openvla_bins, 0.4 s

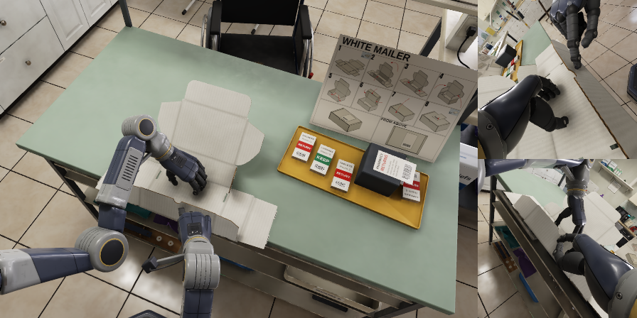R -135 199 891, -15 38 91, -13 -92 37, 0, tips 33 78 95, 28 111 121, 5 40 64, -10 37 59, -22 38 55. L -158 81 992, -4 53 84, -93 -32 16, 53, tips 15 -13 124, 21 -81 125, 5 -81 125, -12 -81 122, -28 -83 109. Base. Camera 1753, 4 -54 -84

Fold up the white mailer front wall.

154 174 91 131 133 128 0 128 128 128 129 127 128 128 128 128 128 128 128 128 128 128 128 128 128 128 128 128 133 129 128 129 128 128 128 127 128 128 128 128 128 128 128 128 128 128 128
